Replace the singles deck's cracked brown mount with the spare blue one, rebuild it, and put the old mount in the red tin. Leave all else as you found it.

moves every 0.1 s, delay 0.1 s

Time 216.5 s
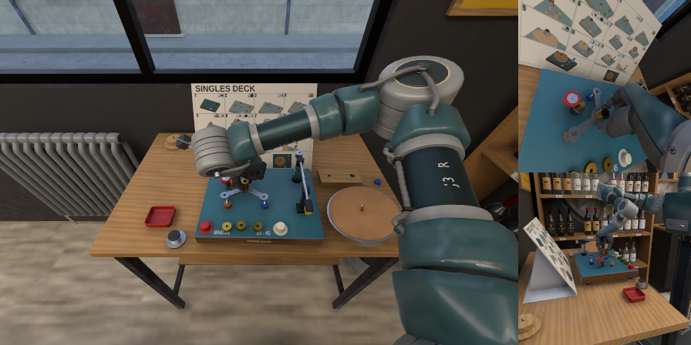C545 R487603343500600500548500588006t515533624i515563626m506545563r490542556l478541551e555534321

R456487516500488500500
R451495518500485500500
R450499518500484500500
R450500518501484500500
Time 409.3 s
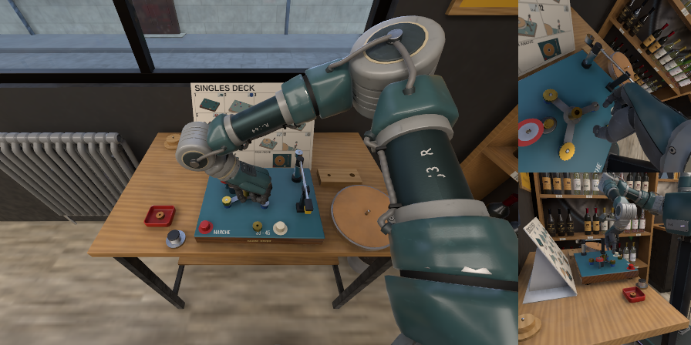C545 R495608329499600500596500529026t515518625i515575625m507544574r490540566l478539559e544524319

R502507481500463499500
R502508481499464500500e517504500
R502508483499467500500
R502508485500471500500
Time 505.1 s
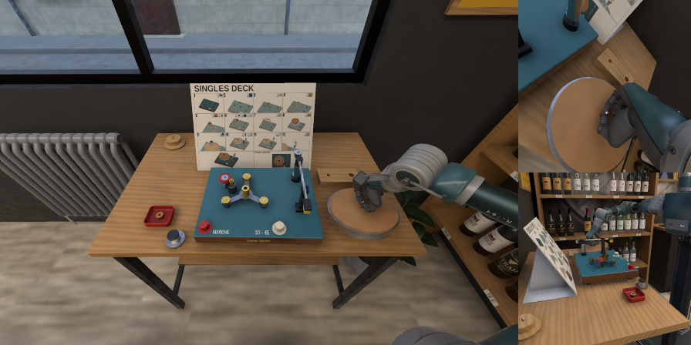C545 R573622335507598479490522597000t518537606i519554608m506543568r490540561l479540554e621562254

Rt504526481i506476479m500500497r500501498l500501498
Rt504527481i506475479r500501497
Ri506475478m500501498l500501498
Rm500501498
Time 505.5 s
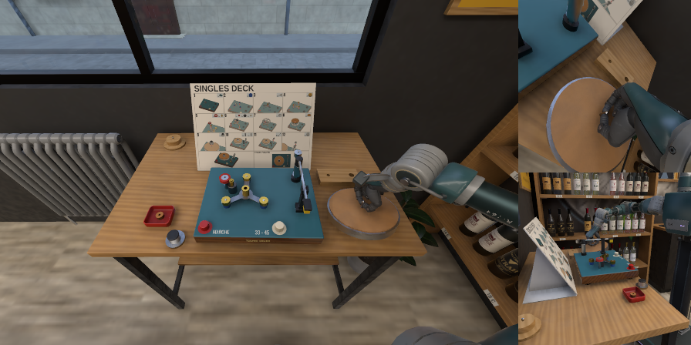C545 R573622336507598479490521597000t517538606i519554608m506544565r490541558l479541552e621562254

Rt505526480i507474477r499501498
hold
hold
R500500498501500500500
R500499497503500501500
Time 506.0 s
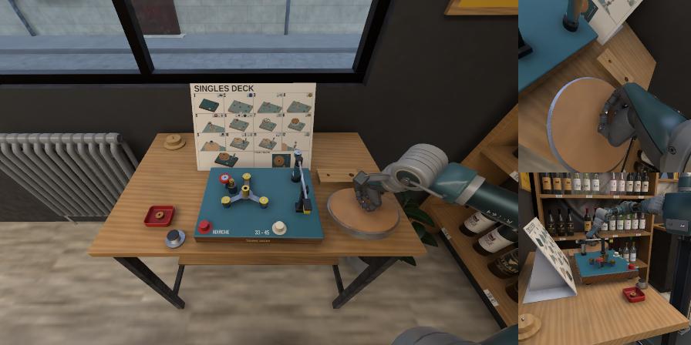C545 R574622335507598480490521597000t517538606i519554608m506544563r490542556l478542551e621562254

R500499496506500502500
R501499494508500503500
R501498493510500503500e500515473
R501498493510500503500
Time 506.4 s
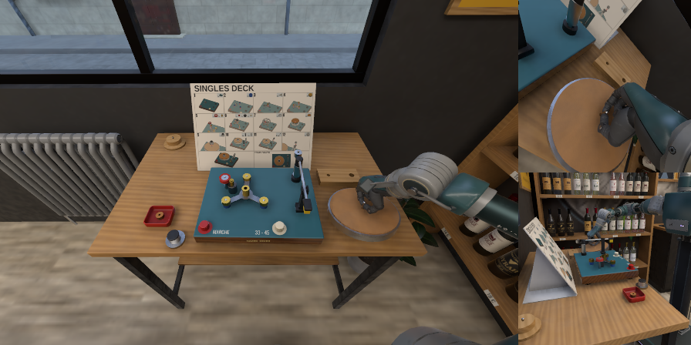C545 R574622334503600491489509599000t517538606i519554609m506544563r490542556l478542551e621567245

R500498495510500503500
R500497495509500503500
R500496496506500502500
R500494497504500502500
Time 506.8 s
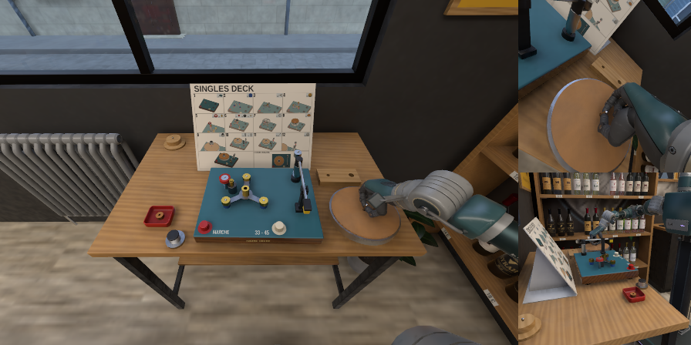C545 R574622333499600503489497599000t518538606i519554609m507544563r490542556l478542551e621571236

R499492499503500501500i507474475m500501499r500501499l500500499
R499493499
hold
R499495500
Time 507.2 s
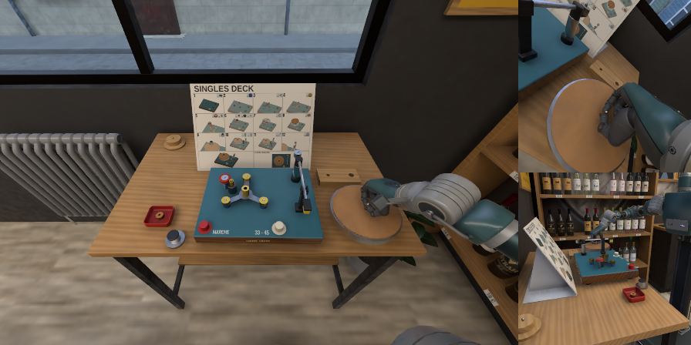C545 R575620333499600506489494599000t518538606i519554609m506545563r490543556l478542551e620571234

hold
hold
hold
R499496498501500501500
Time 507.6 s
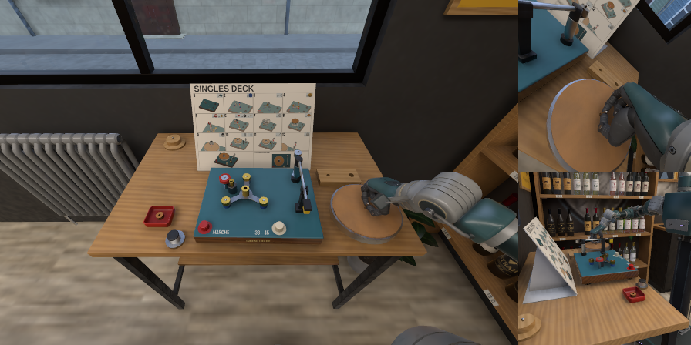C545 R575620333498600505489494599000t518538606i519554609m506545562r490543556l478542550e620571234

R500493498501500503500
R500492498501500502500
R500491499
R498484499500499500500e500502499
